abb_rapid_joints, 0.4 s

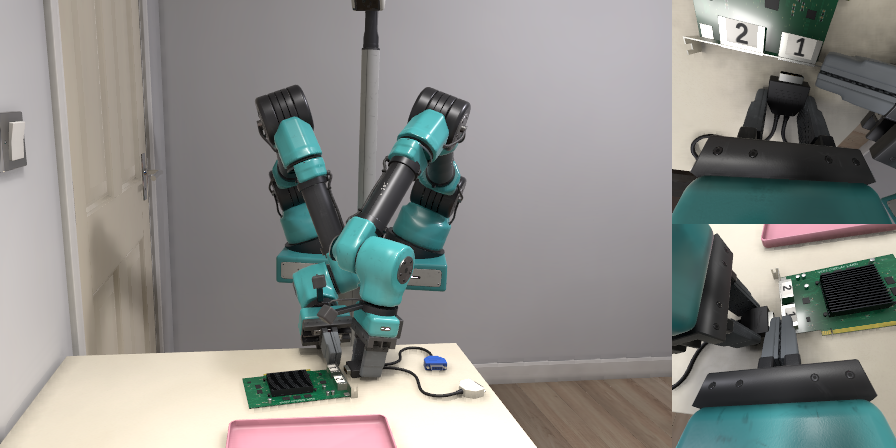R joints -17 62 106 6 -49 157, 720 -3 25, 86 33 -40, 36 -93 0, 1. L joints -14 61 83 -20 37 142, 729 58 16, 7 -16 -99, -92 -39 0, 39. Camera 1699 111 486, -97 -11 -21, -12 99 2
T_ROB_R: MoveAbsJ [-17.0,61.9,106.0,6.3,-48.9,157.0], vmax, fine, tool0;
T_ROB_R: g_MoveTo 0.6;
T_ROB_L: MoveAbsJ [-14.0,60.8,82.7,-19.8,36.9,142.2], vmax, fine, tool0;
T_ROB_L: g_MoveTo 38.8;

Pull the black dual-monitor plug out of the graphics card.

T_ROB_R: MoveAbsJ [-16.8,61.8,106.2,4.9,-48.5,157.2], vmax, fine, tool0;
T_ROB_R: g_MoveTo 0.3;
T_ROB_L: MoveAbsJ [-13.6,60.3,83.6,-20.1,36.6,142.2], vmax, fine, tool0;
T_ROB_L: g_MoveTo 28.9;
